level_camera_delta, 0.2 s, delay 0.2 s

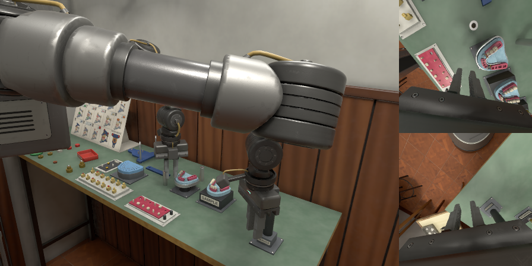R 142 449 583, 0 100 1, -31 -1 95, 23. L -89 491 931, 0 100 0, 96 0 27, 18. Base. Camera 587, 1 34 94, 100 -2 0

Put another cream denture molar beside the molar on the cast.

R500500500 L469543425500427501500 B500500500
